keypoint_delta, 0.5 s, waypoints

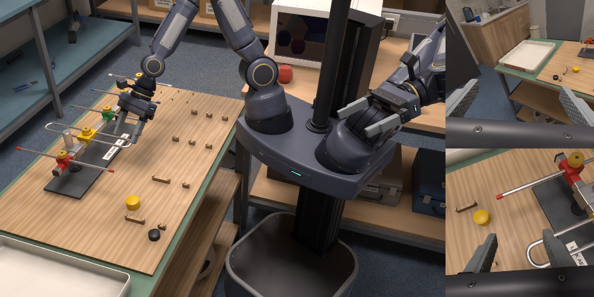R -284 799 1067, -37 79 -49, -80 0 61, 61. L 297 551 792, -90 31 -32, -24 27 93, 110. Base. Camera 972, 1 62 78, 100 -1 0

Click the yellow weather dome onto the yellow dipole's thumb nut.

R533595403488456464482456455 L500500500 B500500500
